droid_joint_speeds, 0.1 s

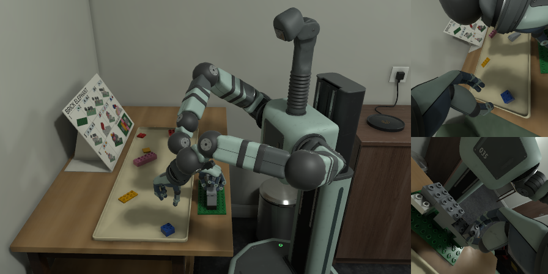R joints 128 -2 52 87 16 -74 -132, 367 52 867, -2 1 -100, -96 28 2, 26, tips 15 20 104, 20 58 105, 6 58 105, -8 37 47. L joints 128 43 66 96 49 -27 -81, 528 147 927, 0 0 -100, -55 84 0, 35, tips 12 -16 104, 20 -63 105, 6 -63 105, -8 -34 56. Torso joints 571. Base. Camera 674 980 1586, -26 -84 -48, -96 29 0

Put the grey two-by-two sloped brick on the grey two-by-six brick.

[0.01, 0.02, 0.00, 0.03, -0.01, 0.01, 0.00, 0.86, 0.000, 0.000, 0.000, 0.000, 0.000, 0.000, -0.001, 0.002, 0.009, 0.000, 0.000, 0.000, 0.00, 0.00, 0.00, 0.00, 0.00, 0.00, 0.00, 0.56, 0.000, 0.000, 0.000, 0.000, 0.000, 0.000, 0.000, 0.000, 0.000, 0.000, 0.000, 0.000, 0.000, 0.000, 0.000, 0.00]
